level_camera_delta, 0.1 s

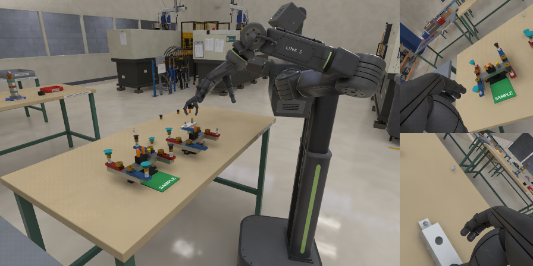R -53 429 1457, 0 100 0, -98 0 20, 42, tips 13 12 104, 20 66 105, 5 67 105, -8 34 56, -18 33 50. L 52 171 736, 0 100 0, 98 0 -20, 81, tips 13 10 103, 18 -89 104, 3 -89 105, -11 -90 102, -24 -88 86. Base. Camera 521, 0 36 93, 100 0 0

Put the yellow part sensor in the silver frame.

R500508542500500500501t500499500i500500500m500500500l500500500 L500500500 B500500500
